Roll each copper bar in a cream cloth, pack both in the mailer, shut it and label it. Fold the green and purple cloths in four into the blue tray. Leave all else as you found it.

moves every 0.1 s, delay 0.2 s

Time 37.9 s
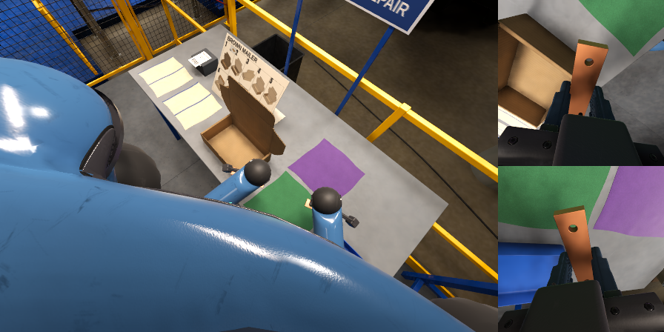C567 R570683285532595507541480589030e555647203 L499680316488595528459521411029e441647260

B501508498
B502512497
R498498501 B502516496
B502520495
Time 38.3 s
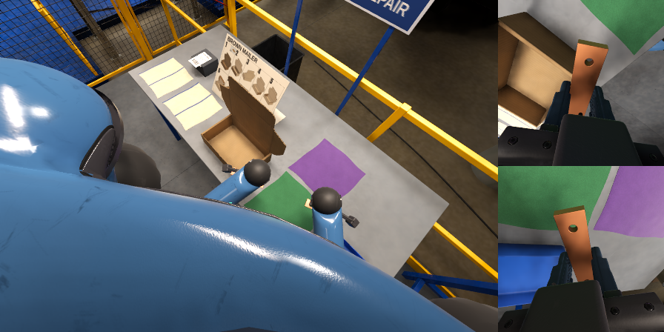C567 R570683285531595507541479589030e555647204 L499680316488595528459521411029e440647260

B503524494
B504528493
B504531492
B504534491
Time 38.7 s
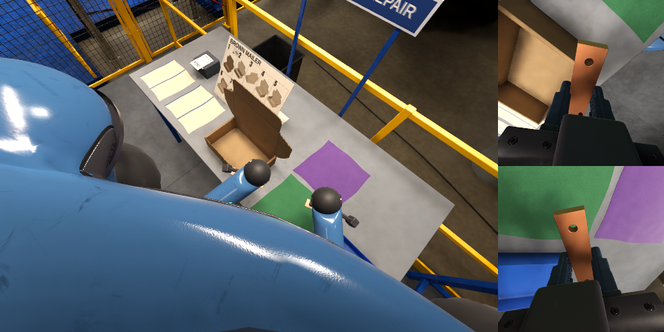C567 R570683285532595507541480589030e555647204 L499680316488595528459521411029e440647260

B505538490
B505541489
B506544488
B506547488
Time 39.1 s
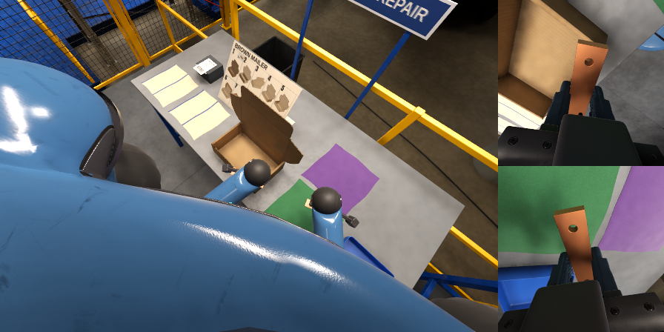C567 R570683285532595507541480589030e555647204 L499680316488595528459521411029e440647260

B506550487
B507552487
B508554486
B508557485
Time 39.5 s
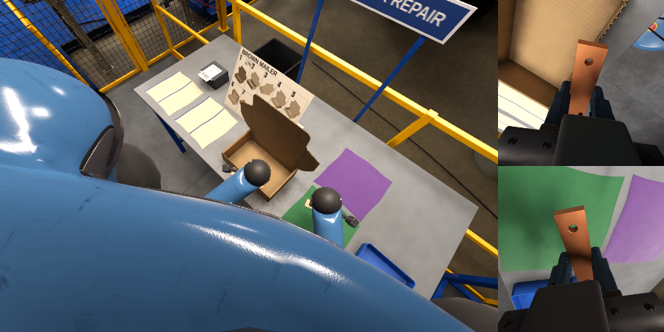C567 R570683285532595507541480589030e555647204 L499680316488595528459521411029e440647260

B507559485
B508560485
B508562484
B508564483
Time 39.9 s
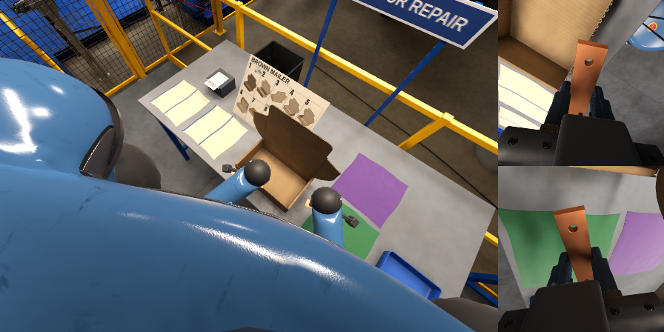C567 R570683285532595507541480589030e555647203 L499680316488595528459521411029e440647260

B508564483
B509565483
B509566483
B509566483
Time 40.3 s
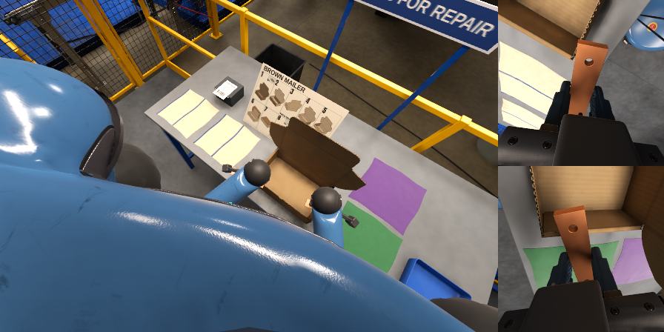C567 R570683285532595507541479589030e555647204 L499680316488595528459521411029e441647260

B509566483
B509566483
B509565483
B509565483
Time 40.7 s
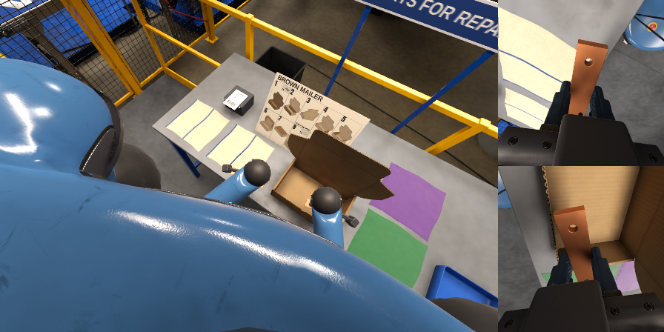C567 R570683285532595507541480589030e555647203 L499680316488595528459521411029e441647260

B508564483
B508563484
B508562484
B508560484
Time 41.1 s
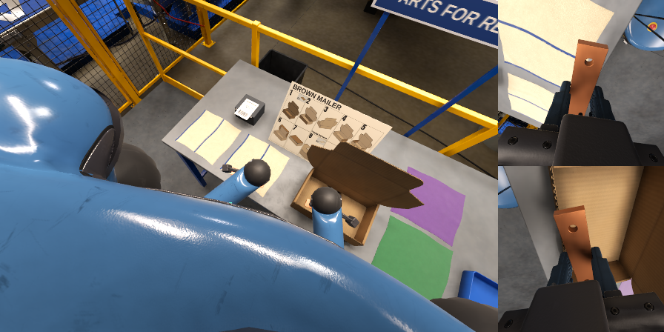C567 R570683285532595507541480589030e555647203 L499680316488595528459521411029e441647260

B508558485
B508556486
B507554486
B506552487
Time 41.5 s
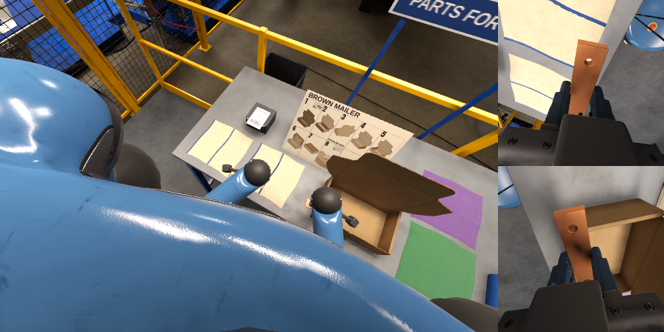C567 R570683285532595507541479589030e556647203 L499680316489595528459521411029e441647260

B506549487
B506546488
L501498499 B506543489
B505541490
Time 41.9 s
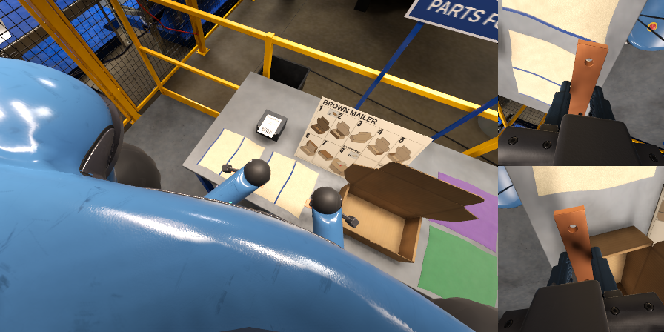C567 R570683285532595507541480589030e556647203 L499680316489595528459521411029e441647260

B505537490
B504533491
B504530492
B503527493
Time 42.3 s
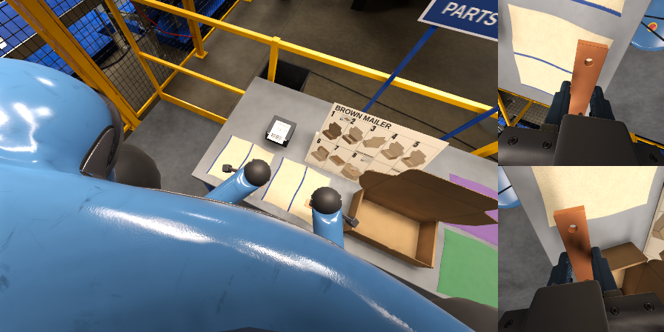C567 R570683285532595507541480589030e556647203 L499680316489595528459521411029e441647260

B503523494
B502519495
B502515496
B501511497
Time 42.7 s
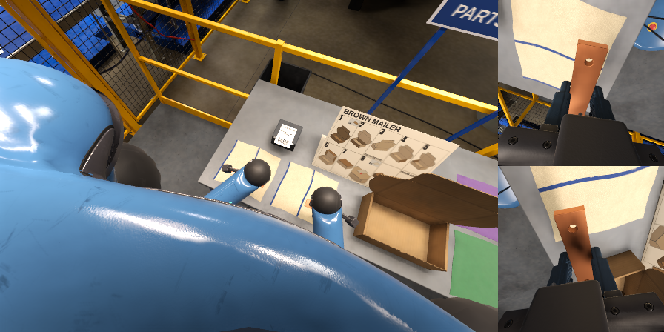C567 R570683285532595507541480589030e556647203 L499680316489595528459521411029e441647260

B501507498
hold
hold
hold
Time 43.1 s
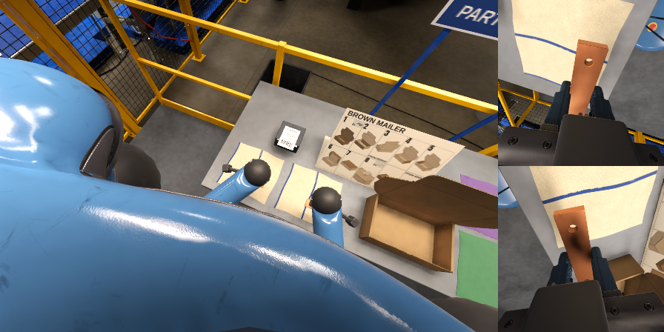C567 R570683285532595507541480589030e556647203 L499680316489595528459521411029e441647260

hold
hold
hold
R500504508499500500500 L501505508499500500500
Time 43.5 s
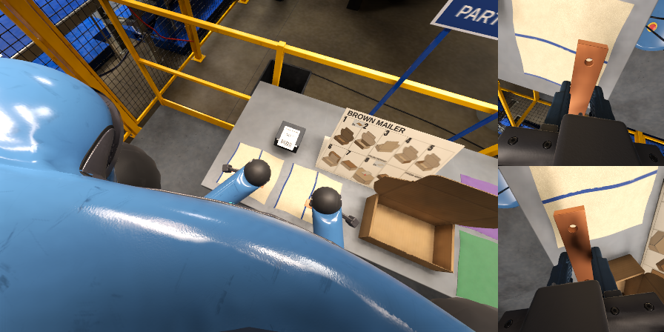C567 R570683285532595507541480589030e555647204 L499680316488595528459521411029e440647260

R501511518498500501500 L504513517498500501500
R502519529496500502500 L508522527496500502500
R503524537495499502500 L510528534495499503500
R503525538494499502500 L509529536494499503500
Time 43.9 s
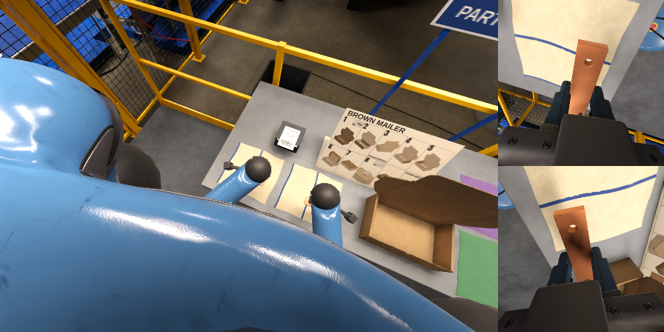C567 R571685289531595506541481589030e555648208 L500683320488596526459519411029e444648261

R502523534494500502500 L508527532494500503500
R501520528495500502500 L507524526495500503500
R501518522496499502500 L506521521495500503500
R501517515496499502500 L505518515495500502500
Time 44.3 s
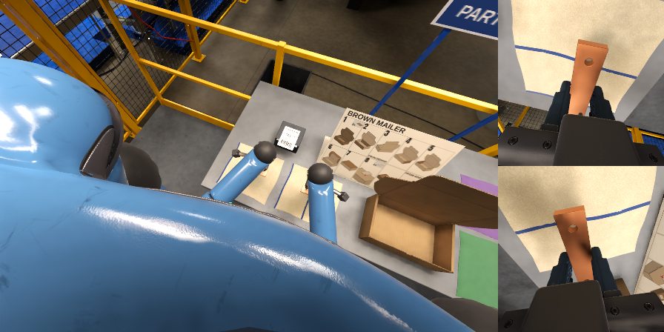C567 R572697304528596497541491591030e554649226 L504696334483597517459509409029e456649269

R502515510496500502500 L504516510496499502500
R502513507 L503515507
R502512506 L503513505
R502512504500500500500 L501512503
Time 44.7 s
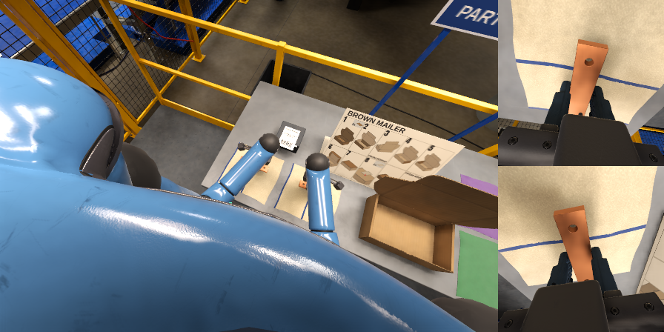C567 R572706313525596490540499592030e555648238 L506706342479597509460500408029e464648278

R501510503 L501510503
R500507502 L501507502
R500505501 L501505501
R500503501 L501503500
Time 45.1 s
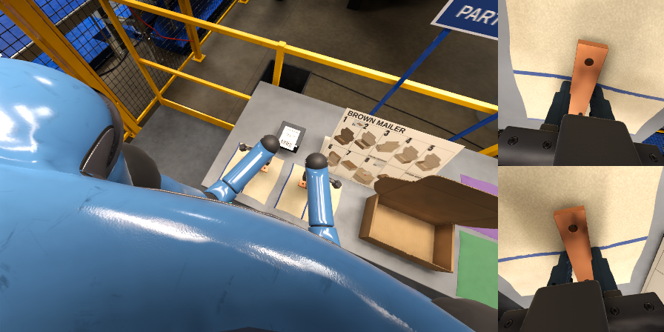C567 R573712315524596490540500591030e555648241 L507712344479597509460500408029e466648280

R500502500
L500499500
hold
hold
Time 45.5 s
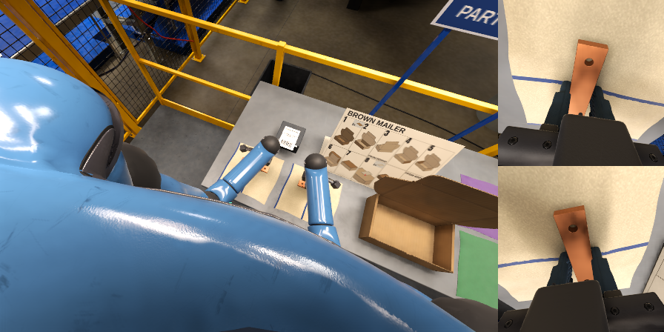C567 R574714315524596490540499591030e555647242 L507714345479597509460500408029e466648280

hold
hold
R501500500500500500514 L500500499500500500515
R501500499500500500510 L500500498500500500510
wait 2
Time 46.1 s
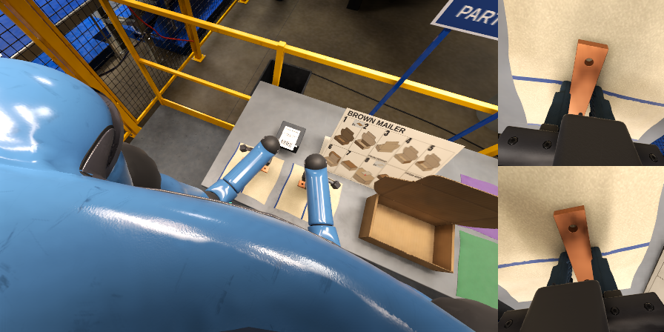C567 R574714315524596490540500591030e555647242 L507714345479597509460500408029e466648280

hold
hold
R500500500
hold
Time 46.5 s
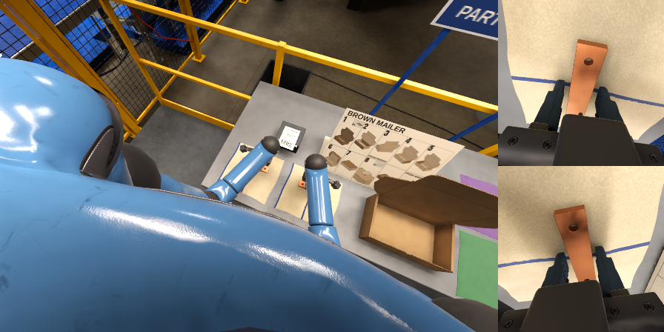C567 R574714315524596490540499591040e555648242 L507714345479597509460500408044e466648281

hold
hold
R500494500 L501494500
R500489500 L501489500
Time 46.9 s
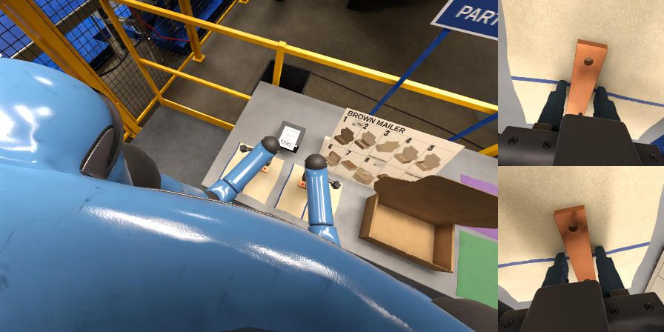C567 R574714315524596490540500591040e555648242 L507714345479597509460500408039e466648281

R500485500 L502484500
R500483500 L504483499
R502488501501500503500 L510489498499500498500
R504496502502500505500 L517496497498500495500
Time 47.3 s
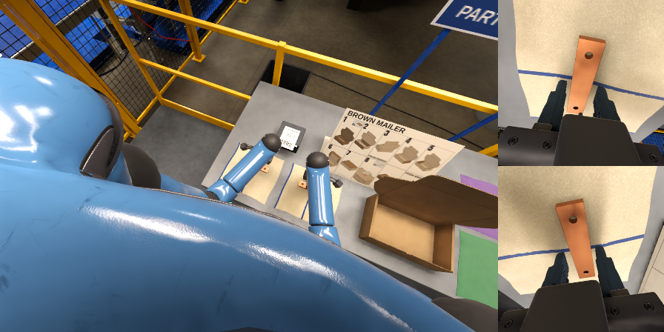C567 R574709315524596490540499592040e555648242 L508709345479597509460500408039e466648280

R509500504503500507500 L528500495497500494500
R514501506503500508500 L540500494497501494500
R518502506503500508500 L549500493497501493500
R519502507504500507500 L552500492497500493500
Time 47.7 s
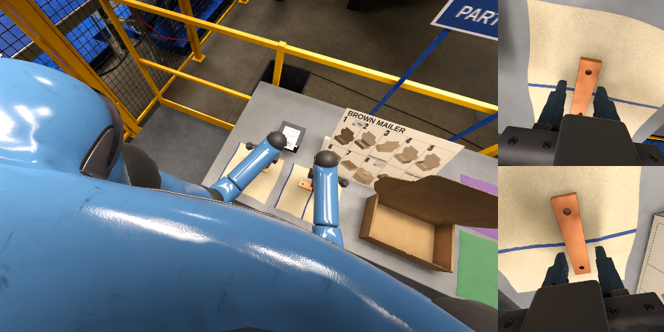C567 R577707317516598493540500592040e557648241 L518707343486599506460500408039e469647282

R518502507504500507500 L551500491497500493500
R517502506503500507500 L548500492497500493500
R514502505502500505500 L541501494498500495500
R511503504501500503500 L534502495499500497500
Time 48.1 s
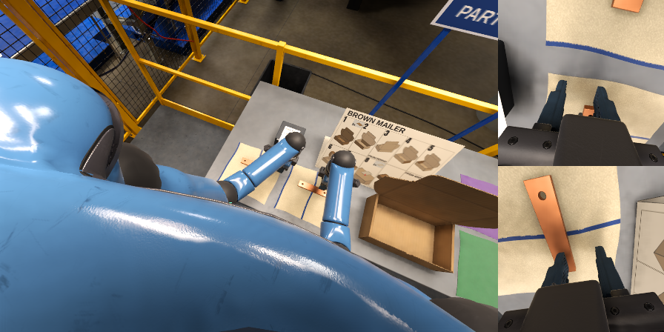C567 R585708320504600498540500592040e559647244 L540708339496600502459500409039e479644288

R510506503 L528505495499500498500
R509508503 L525509496
R508508502 L522510498
R506507502 L517509499
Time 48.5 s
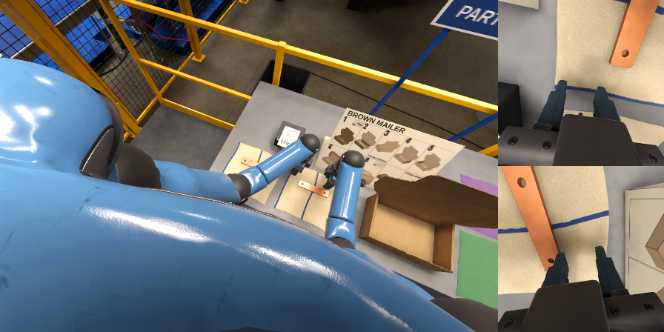C567 R590711321500600500540500592040e562646247 L555710337500600500459500409039e489640292

R504506501 L512507498
R502504501 L507505499
L503502500
hold
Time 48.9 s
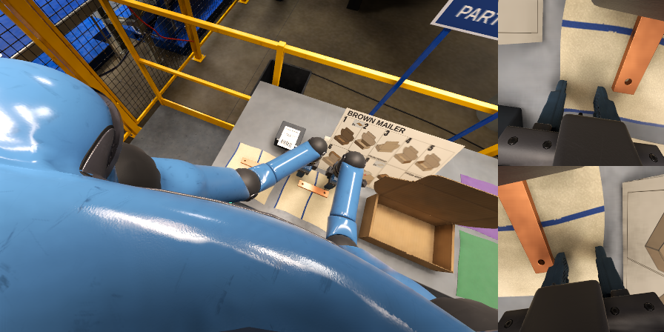C567 R592714322500600499540500592040e563646248 L562714336500600500459500409039e496636295

hold
R500500499
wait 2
R500501500 L500502500
R500504500 L500505500
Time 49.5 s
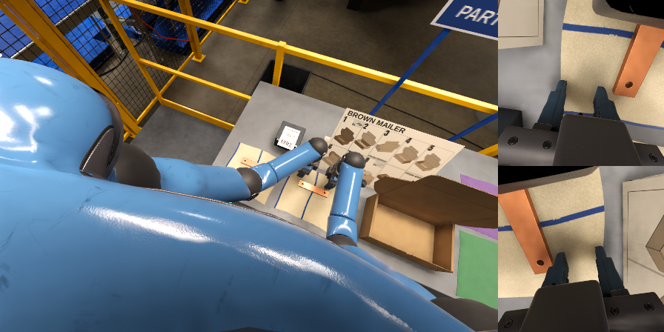C567 R593714322500600500540500592040e564646248 L562714337500600500459500409039e497635295

R500506500 L500506500
R500505500 L499505499
L499505499
R500504500500500501500
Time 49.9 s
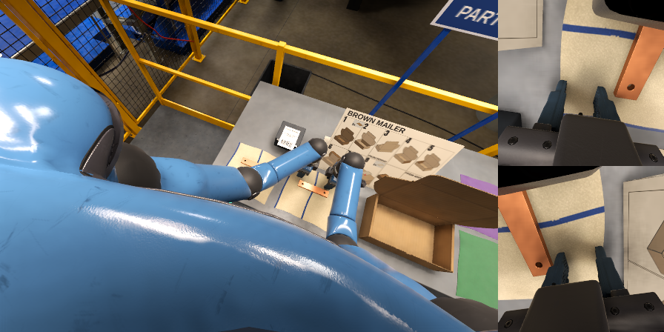C567 R593715323501600500540500592040e564646249 L563715337500600500459500409039e498635296

L499504500
hold
hold
R500503499
R499503499500500500490 L499503499500500500490
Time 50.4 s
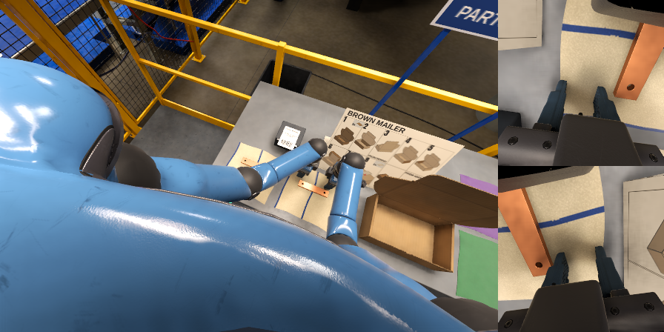C567 R593715323500600500540500592040e564646249 L563715337500600500459500409039e498635296

R499503498500500500490 L498504497500500500490
R498504496499500500490 L498504496499500500490
R498503495 L498504496499500500490
R498503495 L497503496500500501490
R499504496500500501490 L497504496
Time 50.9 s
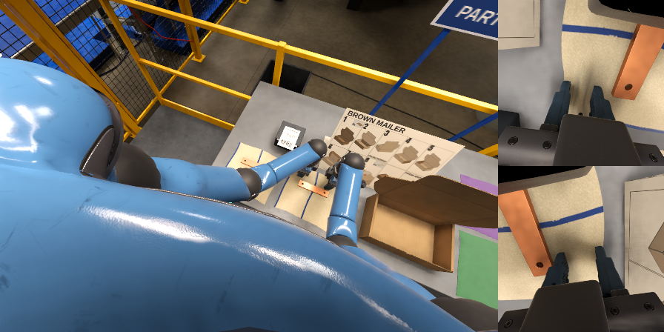C567 R593715322500600500540500592040e564646248 L563715336501600500459500409029e497636295

R499504496500500501490 L498504496499500500490
R498504496499500500490 L497504496499500500490
R498504495499500500490 L497504496500500501497
R498504496500500500497 L497504495
